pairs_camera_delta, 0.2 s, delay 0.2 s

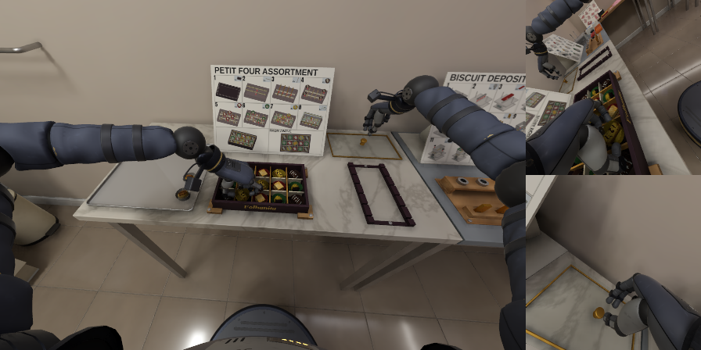R 404 -170 702, 0 67 75, 7 -74 66, 14, tips 15 32 124, 24 62 125, 7 61 125, -10 40 66, -21 39 59. L -61 64 556, 0 67 74, -100 6 -5, 24, tips 16 -20 106, 17 -74 107, 6 -45 64, -10 -42 58, -22 -41 52. Base. Head 2 48. Camera 484, 0 -67 -74

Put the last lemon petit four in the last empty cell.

R: position x=+0 y=+0 z=+0 grip=+18 thumb thumb_x=+0 thumb_y=-11 thumb_z=+0 index index_x=+0 index_y=+11 index_z=+0 middle middle_x=-1 middle_y=+11 middle_z=+0 ring ring_x=+0 ring_y=+0 ring_z=+0 little little_x=+0 little_y=+0 little_z=+0 | L: position x=+0 y=+0 z=+1 rotation rx=+0.1 ry=+0.0 rz=+0.0 grip=-2 thumb thumb_x=+0 thumb_y=-1 thumb_z=+0 index index_x=+0 index_y=+1 index_z=+0 middle middle_x=+0 middle_y=+0 middle_z=+0 ring ring_x=+0 ring_y=+0 ring_z=+0 little little_x=+0 little_y=+0 little_z=+0
